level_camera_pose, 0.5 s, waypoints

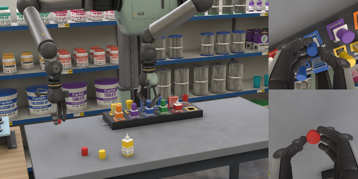R -356 547 1610, 0 100 -1, 7 1 100, 30, tips 0 -24 145, 23 18 146, 0 23 147, -23 19 146. L 55 512 1717, 0 100 0, -98 0 18, 18, tips 0 16 144, 23 -10 145, 0 -20 147, -23 -10 145. Base. Camera 608, -1 25 97, 100 3 0
R411637653500600499507501600030t500500500i500500500m500500500r500500500 L514628679500600500402500518018t500500500i500500500m500500500r500500500 B500500500

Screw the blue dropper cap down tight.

R411637653500600499507501600015t500503499m500495499 L514628679500600500453500588021t500501500i500498500m500499500r500498500
